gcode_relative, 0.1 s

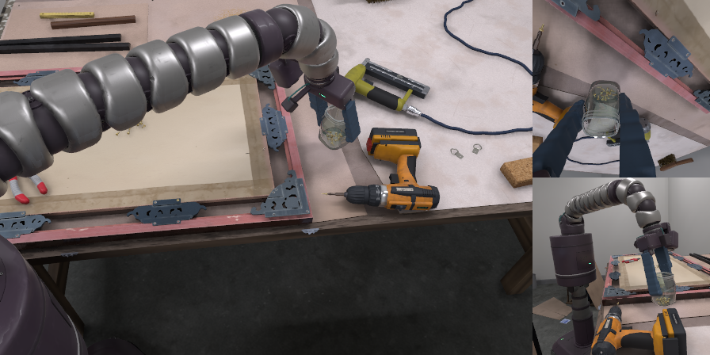R 841 -146 890, 32 0 -95, 2 100 1, 71. Camera 82 -525 1697, 51 37 -78, 62 -79 3

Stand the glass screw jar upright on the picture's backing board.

G91 G1 X0.0 Y0.0 Z0.0 A0.0 B0.0 C0.0 S57.4
